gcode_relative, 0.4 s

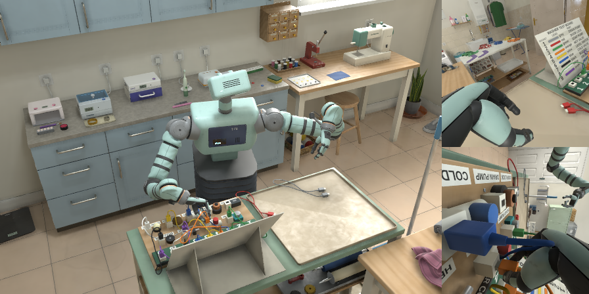R 558 -166 68, 65 30 -70, -30 95 12, 4, tips 10 29 104, 13 52 106, 5 37 54. L 429 333 243, 0 -51 -86, -100 0 0, 16, tips 13 -19 105, 12 -59 105, 5 -36 62. Base. Camera 1916 -290 1320, -83 12 -55, 16 99 -2

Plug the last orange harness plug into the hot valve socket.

T1 G91 G1 X-0.9 Y-0.7 Z-3.7 A0.0 B0.0 C0.0 S0.0
T1 M100 (index) 0.2 0.2 -1.0
T1 M100 (middle) 0.1 -0.1 -1.0
T2 G91 G1 X0.0 Y0.0 Z0.0 A0.0 B0.0 C0.0 S16.0
